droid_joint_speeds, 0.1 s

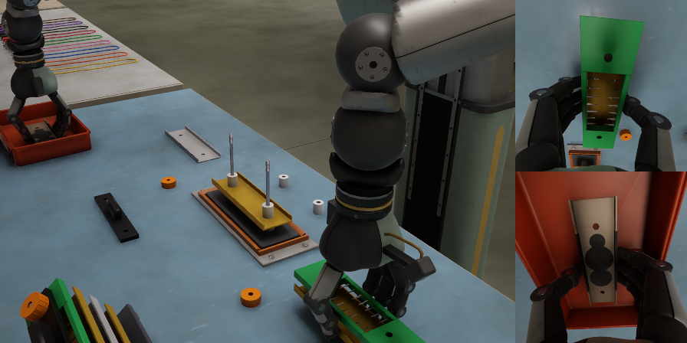R joints 92 35 -126 43 -65 26 -78, 649 -460 22, 0 0 -100, -100 -4 0, 47, tips 0 -35 145, 23 30 146, 0 30 147, -23 30 147. L joints 106 64 -125 110 -68 -1 -47, 460 378 38, 1 0 -100, 100 -1 1, 46, tips 0 34 145, 23 -30 146, 0 -30 146, -23 -30 147. Torso joints 730. Base. Camera 813 776 488, -44 -78 -45, -87 50 -1

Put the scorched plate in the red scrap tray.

[0.00, 0.00, 0.00, 0.00, 0.00, 0.00, 0.00, 0.63, 0.000, -0.040, 0.005, 0.000, 0.026, 0.005, 0.000, 0.026, 0.005, 0.000, 0.025, 0.005, 0.00, 0.00, 0.00, 0.00, 0.00, 0.00, 0.00, 0.75, 0.000, 0.000, 0.000, 0.000, 0.000, 0.000, 0.000, 0.000, 0.000, 0.000, 0.000, 0.000, 0.000, 0.000, 0.000, 0.00]
